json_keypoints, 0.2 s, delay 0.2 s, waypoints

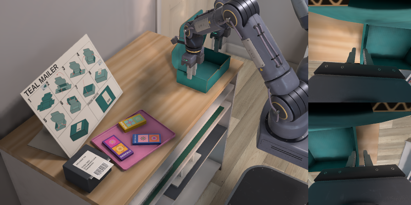R 505 -200 82, 1 1 -100, -1 -100 -1, 24. L 508 52 82, 1 -1 -100, -1 -100 1, 23. Base. Camera -83 1233 1040, 42 -63 -65, -83 -55 0
{"right": {"points": [504.4, -201.5, 202.1, 505.3, -177.9, 82.5, 504.8, -221.5, 81.8]}, "left": {"points": [506.6, 53.8, 202.2, 507.5, 30.7, 82.4, 507.9, 74.1, 81.9]}, "base": [0.0, 0.0, 0.000]}

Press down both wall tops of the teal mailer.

{"right": {"points": [513.1, -208.2, 246.0, 513.1, -181.1, 126.1, 512.5, -234.7, 125.9]}, "left": {"points": [503.5, 96.8, 231.7, 503.1, 56.7, 111.2, 503.3, 140.0, 112.3]}, "base": [0.2, 0.1, 0.000]}
